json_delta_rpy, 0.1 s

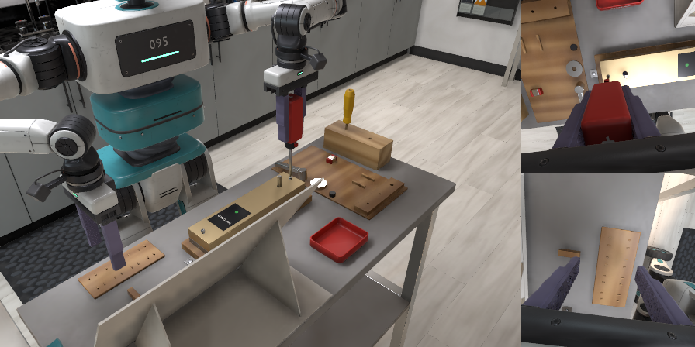R 386 -307 84, 0 0 -100, -100 -7 0, 85. L 428 162 195, 1 1 -100, 7 -100 -1, 42. Base. Camera 1088 -489 696, -64 53 -55, 65 76 -2

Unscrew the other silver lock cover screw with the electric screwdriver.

{"left": {"grip": 0.25}}
